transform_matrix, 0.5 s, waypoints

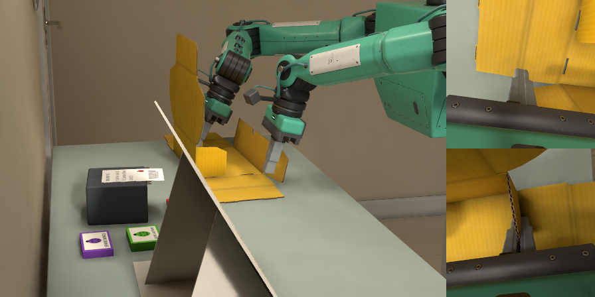R 634 -115 18, 46 1 -89, 3 -100 0, 3. L 549 206 44, 25 -8 -96, 0 -100 8, 0. Base. Camera 1025 1624 495, -25 -93 -26, -97 26 0
right matrix: 0.885 0.033 0.464 0.634 0.031 -0.999 0.013 -0.115 0.465 0.002 -0.886 0.018; gripper: 0.003
left matrix: 0.967 -0.004 0.254 0.549 0.016 -0.997 -0.078 0.206 0.253 0.079 -0.964 0.044; gripper: 0.000
base: 0.000 0.000 0.000

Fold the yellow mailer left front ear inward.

right matrix: 0.890 0.037 0.454 0.634 0.036 -0.999 0.012 -0.114 0.454 0.006 -0.891 0.006; gripper: 0.000
left matrix: 0.983 0.023 0.183 0.471 0.035 -0.997 -0.062 0.170 0.181 0.067 -0.981 0.028; gripper: 0.001
